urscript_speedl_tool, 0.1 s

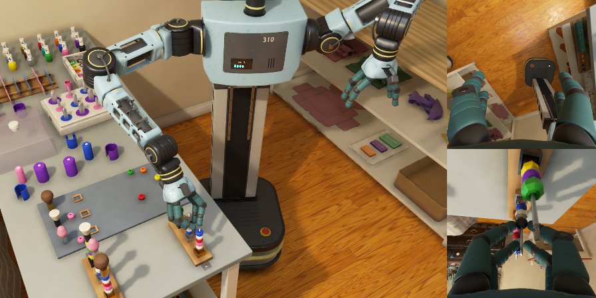R -50 978 761, 38 82 -43, 75 0 66, 15, tips 18 -15 131, 19 16 131, -19 11 129, -19 -11 129. L 427 715 995, 0 100 0, -99 0 -10, 112, tips 19 66 131, 19 -66 131, -19 -66 131, -19 66 131. Base. Camera 1076, 2 68 74, 100 -4 0

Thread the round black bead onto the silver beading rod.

speedl(in_tool([0.000, 0.000, 0.000, 0.00, 0.00, 0.00]), a=5) # right
rq_move(200) # right
set_thumb([0.000, -0.024, 0.002]) # right
set_index([0.000, 0.026, 0.003]) # right
set_middle([0.000, 0.022, 0.000]) # right
set_ring([0.000, -0.022, 0.000]) # right
speedl(in_tool([0.000, 0.000, 0.000, 0.00, 0.00, 0.00]), a=5) # left
rq_move(0) # left
set_thumb([0.000, 0.000, 0.000]) # left
set_index([0.000, 0.000, 0.000]) # left
set_middle([0.000, 0.000, 0.000]) # left
set_ring([0.000, 0.000, 0.000]) # left
set_base([0.000, 0.000, 0.00])
